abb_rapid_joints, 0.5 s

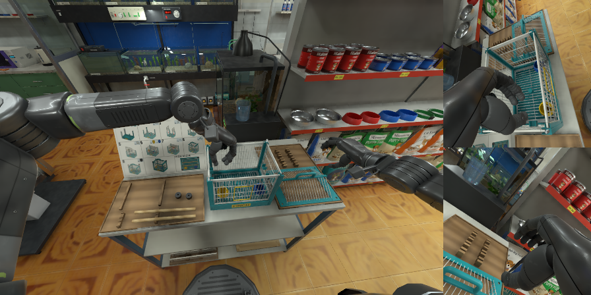R joints 117 104 -127 118 43 -24 40, 435 -459 209, 47 1 -88, 88 3 47, 60, tips 15 9 124, 21 84 126, 4 84 126, -12 84 122, -28 87 109. L joints 103 24 -93 104 99 -61 13, 391 -35 269, -11 13 -99, -37 92 16, 18, tips 15 -31 124, 24 -64 125, 7 -63 125, -10 -40 66, -21 -39 59. Torso joints 380. Base. Head -5 43. Camera 74 -11 628, 73 -6 -68, -9 -100 0
T_ROB_R: MoveAbsJ [117.1,104.0,-127.1,118.2,43.0,-23.6,40.0], vmax, fine, tool0;
T_ROB_R: g_MoveTo 60.2;
T_ROB_R: Set_thumb [15.0,9.2,124.3];
T_ROB_R: Set_index [20.9,84.4,125.6];
T_ROB_R: Set_middle [4.0,84.5,125.6];
T_ROB_R: Set_ring [-12.3,84.4,121.7];
T_ROB_R: Set_little [-27.5,86.9,108.7];
T_ROB_L: MoveAbsJ [102.9,23.9,-93.4,103.5,98.7,-61.3,13.1], vmax, fine, tool0;
T_ROB_L: g_MoveTo 17.8;
T_ROB_L: Set_thumb [14.8,-30.5,124.3];
T_ROB_L: Set_index [23.6,-63.6,125.0];
T_ROB_L: Set_middle [6.7,-63.1,124.9];
T_ROB_L: Set_ring [-9.6,-39.9,66.3];
T_ROB_L: Set_little [-21.3,-39.2,59.4];
Set_torso [380.1];
Set_base [0.0,0.0,0.0];
Set_head [-4.9,43.0];

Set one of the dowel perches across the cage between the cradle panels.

T_ROB_R: MoveAbsJ [117.0,104.0,-127.1,118.1,43.1,-23.5,40.0], vmax, fine, tool0;
T_ROB_R: g_MoveTo 59.8;
T_ROB_R: Set_thumb [15.2,9.6,124.3];
T_ROB_R: Set_index [20.9,84.6,125.6];
T_ROB_R: Set_middle [4.1,84.6,125.6];
T_ROB_R: Set_ring [-12.3,84.6,121.7];
T_ROB_R: Set_little [-27.4,87.0,108.7];
T_ROB_L: MoveAbsJ [106.4,35.5,-97.5,121.2,78.3,-58.4,44.2], vmax, fine, tool0;
T_ROB_L: g_MoveTo 18.0;
T_ROB_L: Set_thumb [14.9,-30.7,124.3];
T_ROB_L: Set_index [23.6,-63.3,125.0];
T_ROB_L: Set_middle [6.7,-62.7,124.8];
T_ROB_L: Set_ring [-9.6,-40.0,66.4];
T_ROB_L: Set_little [-21.1,-39.2,59.4];
Set_head [-4.9,42.9];
